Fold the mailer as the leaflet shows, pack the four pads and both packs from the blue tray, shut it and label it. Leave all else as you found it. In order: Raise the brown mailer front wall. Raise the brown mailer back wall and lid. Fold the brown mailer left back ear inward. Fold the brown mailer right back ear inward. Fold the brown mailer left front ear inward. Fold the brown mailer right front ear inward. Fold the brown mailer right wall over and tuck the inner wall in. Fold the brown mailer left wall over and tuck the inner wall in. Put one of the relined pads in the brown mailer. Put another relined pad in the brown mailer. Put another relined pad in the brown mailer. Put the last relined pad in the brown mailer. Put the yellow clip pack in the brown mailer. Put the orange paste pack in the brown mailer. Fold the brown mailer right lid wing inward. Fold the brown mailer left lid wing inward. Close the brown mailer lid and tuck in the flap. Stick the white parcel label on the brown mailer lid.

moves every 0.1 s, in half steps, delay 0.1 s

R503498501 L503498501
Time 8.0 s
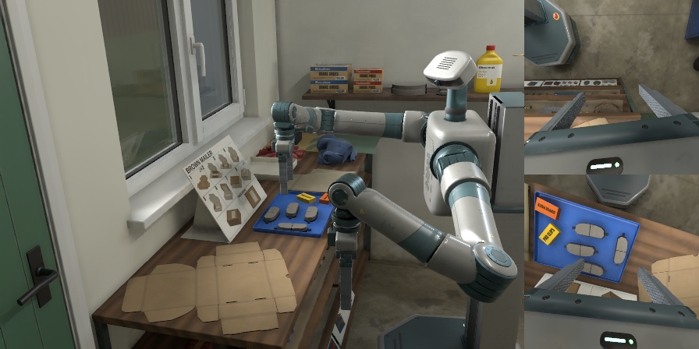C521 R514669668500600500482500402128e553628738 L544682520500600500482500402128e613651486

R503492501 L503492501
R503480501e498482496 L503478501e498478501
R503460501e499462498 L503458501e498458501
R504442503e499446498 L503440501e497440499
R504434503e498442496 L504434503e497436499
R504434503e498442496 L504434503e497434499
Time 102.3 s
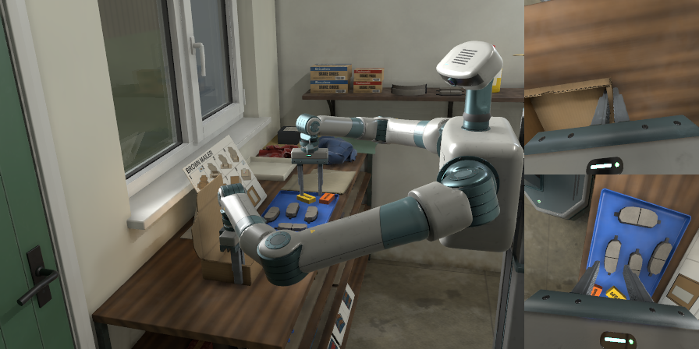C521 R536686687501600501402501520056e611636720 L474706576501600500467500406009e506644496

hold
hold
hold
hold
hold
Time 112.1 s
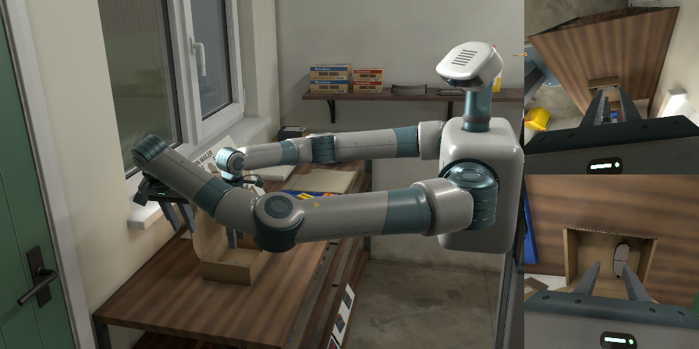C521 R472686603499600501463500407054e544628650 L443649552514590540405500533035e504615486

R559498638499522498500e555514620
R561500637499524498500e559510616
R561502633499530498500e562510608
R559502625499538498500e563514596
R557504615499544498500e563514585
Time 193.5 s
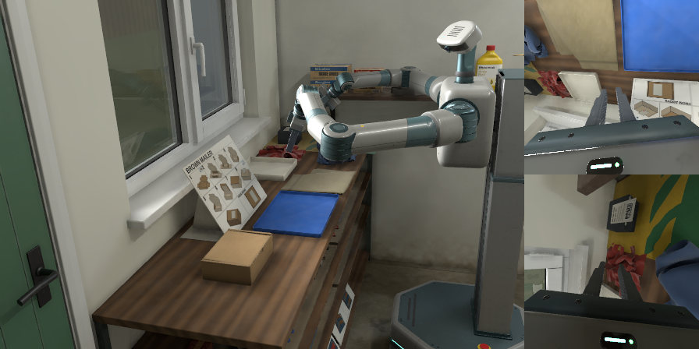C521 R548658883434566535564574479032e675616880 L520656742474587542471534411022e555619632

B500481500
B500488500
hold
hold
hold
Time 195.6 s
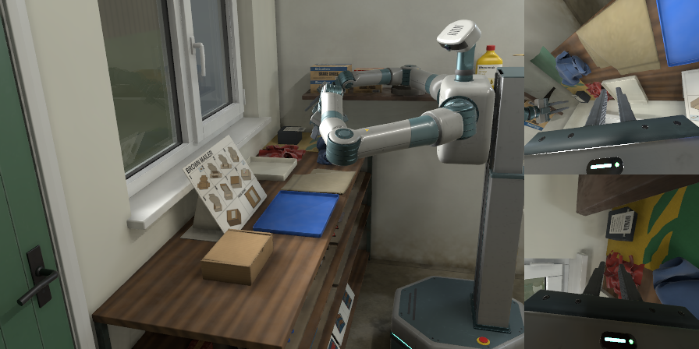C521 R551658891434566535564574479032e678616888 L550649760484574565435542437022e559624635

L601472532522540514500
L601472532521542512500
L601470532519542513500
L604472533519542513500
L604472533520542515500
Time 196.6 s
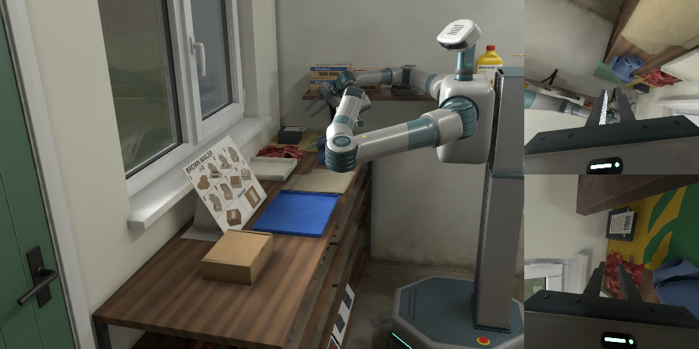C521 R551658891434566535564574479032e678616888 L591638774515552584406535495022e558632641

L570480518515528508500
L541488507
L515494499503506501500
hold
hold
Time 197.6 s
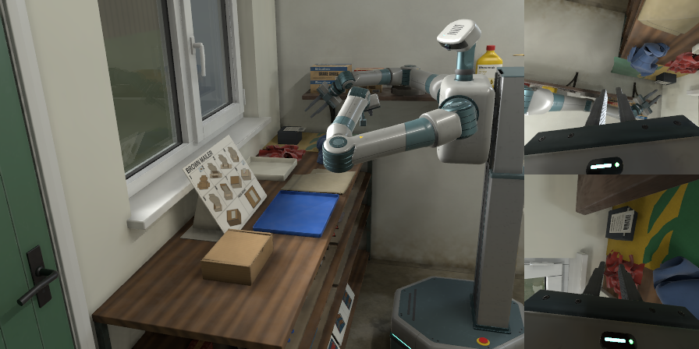C521 R550658890434566535564574479032e677616886 L603635777528546584405529515022e556634644

B512554500
B513556500
B512553499
B510543499
B506528500
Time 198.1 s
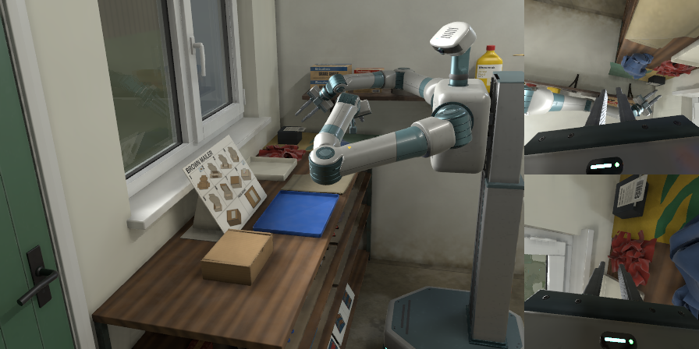C521 R536657865434566535564574480032e664615864 L589635752528545585406529516022e543634622

hold
hold
hold
hold
hold
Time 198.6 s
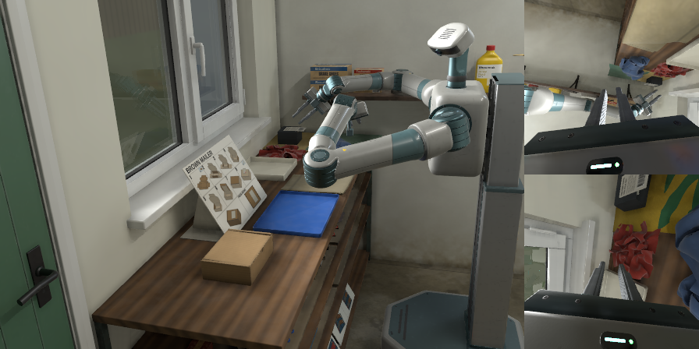C521 R534658860434566535564574479032e661616857 L587634747528546584405529516022e539634616

hold
hold
hold
hold
R501496497
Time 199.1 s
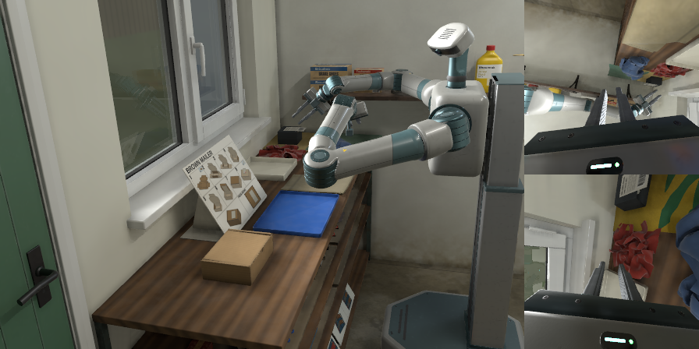C521 R533658860434566535564574479032e660616857 L586635747528546585406529516022e539634616

hold
Re493506499 Le500504500
Re495508498 Le498504501
L501496497
Re495514498 Le497506504
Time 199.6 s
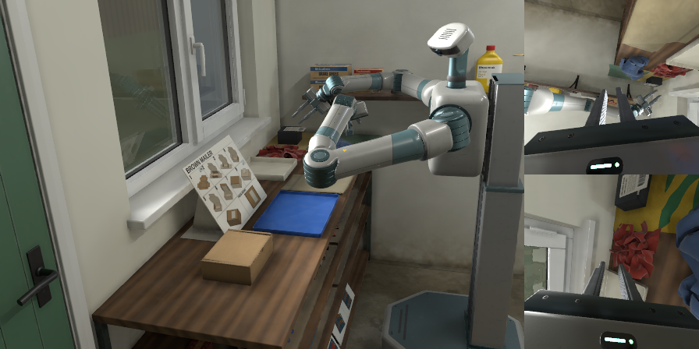C521 R533658860434566535564574479032e660616857 L586635747528546584405529516022e539634616

Re495518498 Le497508504
Re493522499 Le496512506
Re493524499 Le495510504
R501494497e493524499 Le494514507
Re492526497 Le496514506
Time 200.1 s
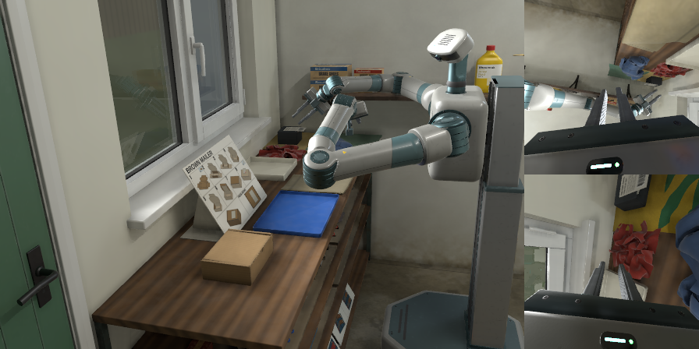C521 R533658860434566535564574479032e660619857 L586634747528546584406529516022e539635617

Re492528497 Le496514506
Re492530497 Le496514506
Re490534498 Le494516507
Re489536496 Le495518509
Re489536496 Le498518510
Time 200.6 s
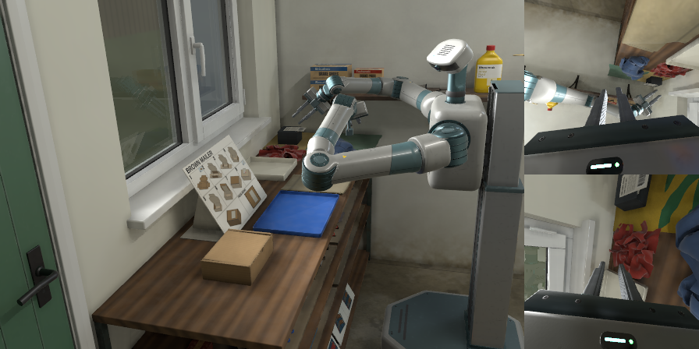C521 R533658860434566535564574479032e659625857 L586634747528546584405529516022e538638618

Re489536496 Le498520510
Re489536496 Le498520510
Re487536495 Le498520510
Re487534495 Le500520509
Re487534495 Le501520511
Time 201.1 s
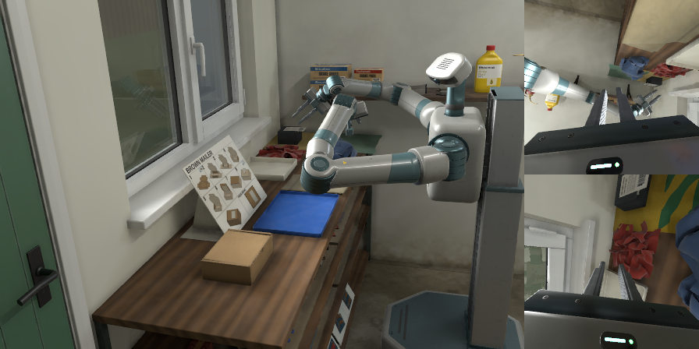C521 R533657860434566535564574479032e658632856 L586634747528546584405529516022e537641620

Re487534495 Le501520511
Re487532495 Le501520511
Re487530495 Le502520508
Re486530493 Le502520508
Re486532493 Le502522510
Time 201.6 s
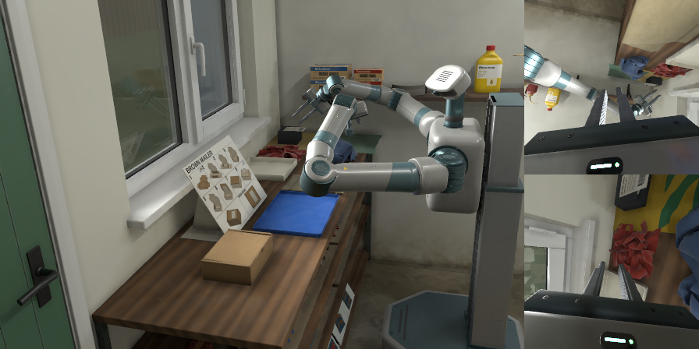C521 R533657860434566535564574479032e656639856 L586634747528546584405529516022e537644622

Re485534492 Le503522512
Re483534492 Le503524512
Re483534492 Le503524512
Re485532492 Le503524512
Re484530490 Le503524512
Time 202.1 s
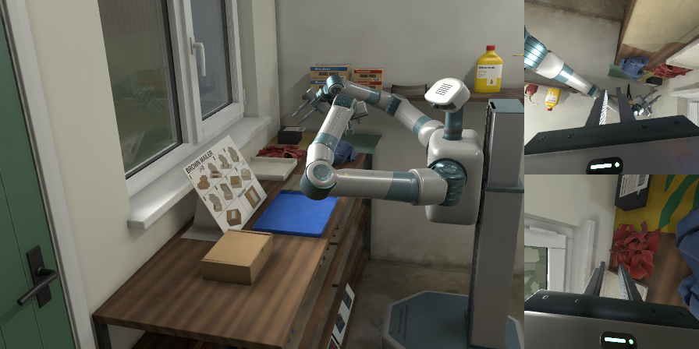C521 R533657860434566535564574479032e654645854 L586634747528546584406529515022e538648624

Re484532490 Le505524511
Re481532489 Le506524513
Re481532489 Le506524513
Re484528490 Le505522511
R501498497e485524492 Le504520509
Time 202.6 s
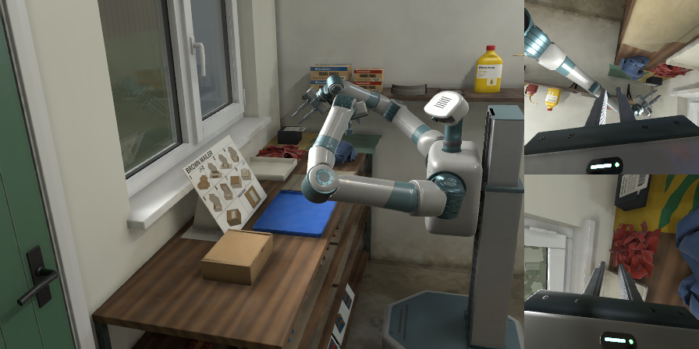C521 R533657860434566535564574479032e651652852 L586634747528546584405529516022e539652626

Re488520493 Le503518507
Re489518492 L503500496e503516507
Re490516494 Le503516507
R501498497e490514494 Le503514505
Re491512495
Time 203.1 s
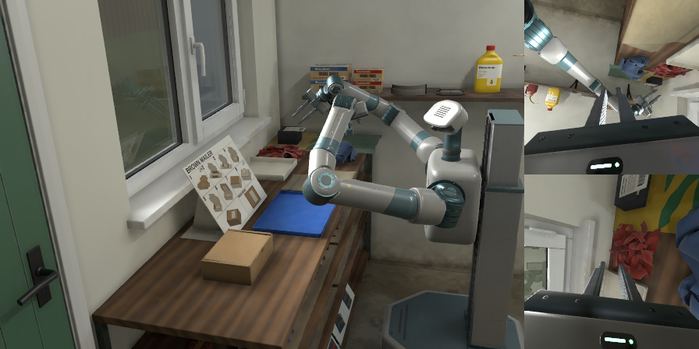C521 R533658860434566535564574479032e649656851 L586634747528546584406529516022e541654628

L501500497
Re494506496 Le499510503
hold
hold
hold
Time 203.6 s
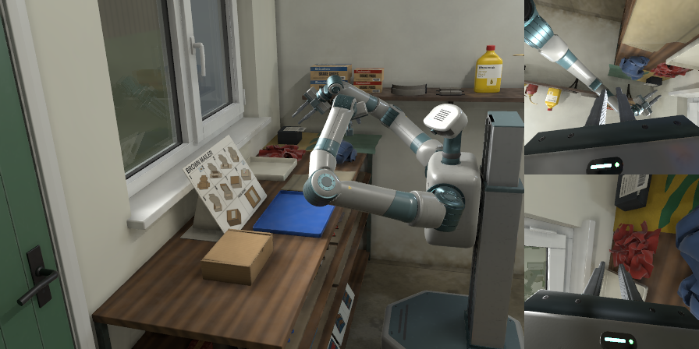C521 R533657860434566535564574479032e649657850 L586635747528546584405529516022e541656629

hold
R519500507505500515500
R536502516510498531500
R551506524512498543500
R557504526513496547500
R558504530514496549500
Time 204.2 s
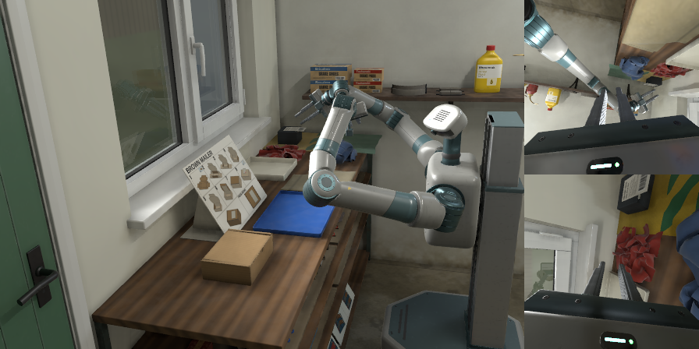C521 R537658862426556538554583483032e658663854 L586635747528546584406529516022e541656629

R559504536514496549500
R560508551512494543500
R558512566511494537500
R553516579507494530500
R549520585508494525500
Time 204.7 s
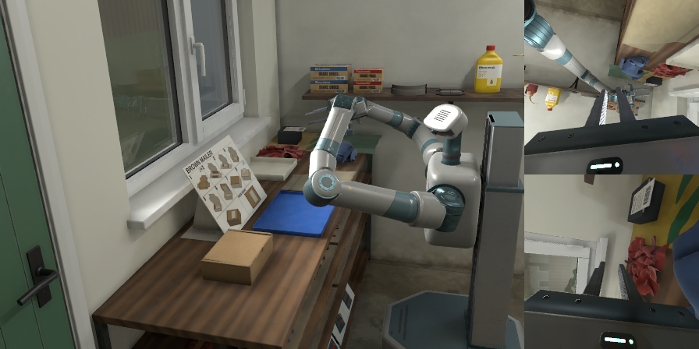C521 R549660871412526539525596492032e684678859 L586634747528546584405529516022e541656629

R546522589505494520500
R546526589505496515500
R546530589503496512500
R545534590
R540536589500496504500
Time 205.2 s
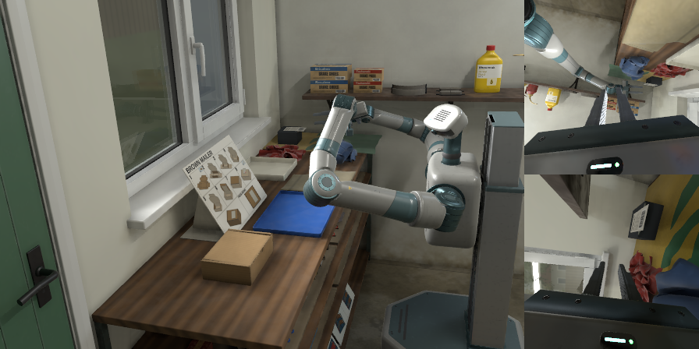C521 R558665889408512537512599496032e701684857 L586635747528546584405529516022e541656629

R536538589501496502500
R530542592498494496500
R524544593497494493500
R513546593495494489500
R500548589496494486500
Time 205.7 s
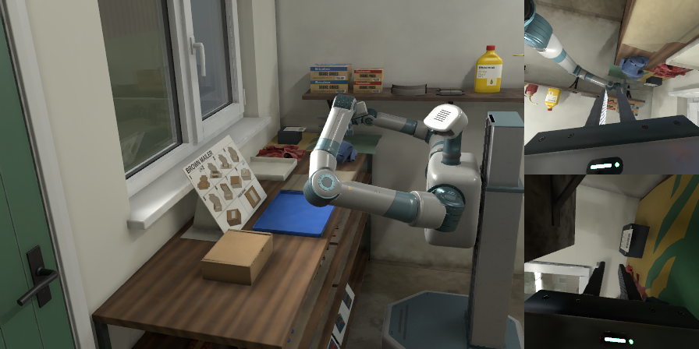C521 R565674908407513533512599496032e706685856 L586635747528546584405529515022e541656628

R473548579495496480500
R453544564494498478500
R454530539e421488511 Le499502503
R473514517498500490500
hold
